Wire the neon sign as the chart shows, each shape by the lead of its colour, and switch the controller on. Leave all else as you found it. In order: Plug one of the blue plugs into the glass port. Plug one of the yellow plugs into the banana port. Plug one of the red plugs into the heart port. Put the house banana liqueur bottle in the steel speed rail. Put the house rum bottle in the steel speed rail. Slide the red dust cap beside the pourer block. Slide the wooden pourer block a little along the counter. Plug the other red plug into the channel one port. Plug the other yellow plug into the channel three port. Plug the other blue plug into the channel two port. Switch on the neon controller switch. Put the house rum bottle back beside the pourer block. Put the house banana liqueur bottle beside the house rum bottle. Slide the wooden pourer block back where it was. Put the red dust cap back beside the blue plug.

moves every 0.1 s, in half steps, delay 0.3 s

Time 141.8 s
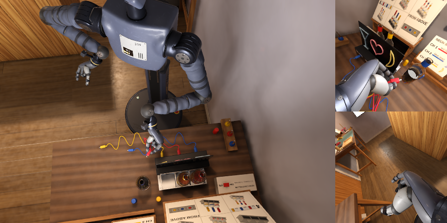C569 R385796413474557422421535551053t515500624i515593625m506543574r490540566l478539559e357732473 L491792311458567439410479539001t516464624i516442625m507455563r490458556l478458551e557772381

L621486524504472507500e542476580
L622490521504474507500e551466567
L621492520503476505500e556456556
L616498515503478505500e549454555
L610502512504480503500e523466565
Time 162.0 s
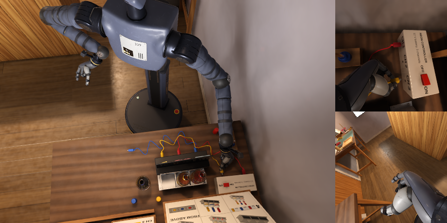C569 R385796413474556422421535551053t515500624i515593625m506543574r490540566l478539559e357732473 L589827292463563432426436481001t517465624i517442625m506455563r490457556l478458551e580761398

L501498486
hold
hold
L499498498
hold
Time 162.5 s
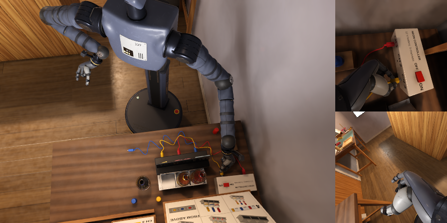C569 R385796413474556422421535551053t515500624i515593625m506543574r490540566l478539559e357732473 L589826289457561434424436489001t517465624i517442625m506455563r490457556l478458551e582759396

hold
hold
L500498496
L500496491
L500496484
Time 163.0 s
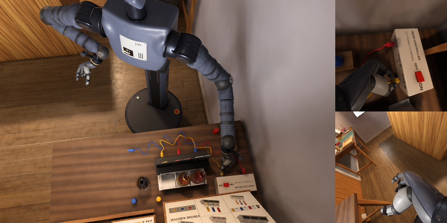C569 R385796413474556422421535551053t515500624i515593625m506543574r490540566l478539559e357732473 L589826289457561434424436489001t517464624i517442625m506455563r490457556l478458551e582759396

L501496481497500499500
L499496478
L498496476
L498496476
hold
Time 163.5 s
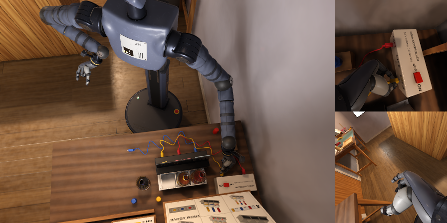C569 R385796414474556421421535551053t515500624i515593625m506543574r490540566l478539559e357732473 L589826287458561433424436489001t515464624i516442625m506455563r490457556l478458551e582759394

hold
Lt508474489i505528486
hold
hold
L499496482
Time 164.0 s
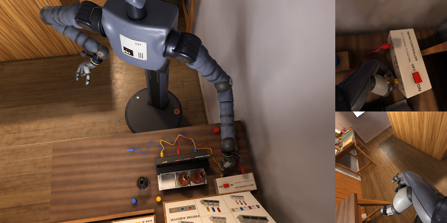C569 R385796414474556422421535551053t515500624i515593625m506543574r490540566l478539559e357732473 L589826286458562434424436489000t513464623i516442625m506455563r490457556l478458551e582759392

L497496479
L497496474496498500500
L498496471
L498496471t510474488
L500496470497498499500
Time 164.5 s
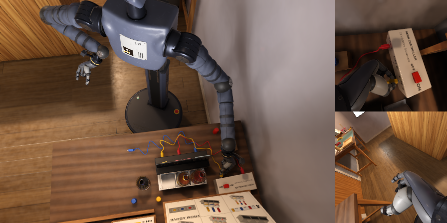C569 R385796414474556421421535551053t515500624i515593625m506543574r490540566l478539559e357732473 L589826285458562433424436489000t513464623i516442625m507455563r490457556l478458551e581759392

L501496469t507474488
L502500471
L498506480
L499500498t504479491i504518491
Lt504479491
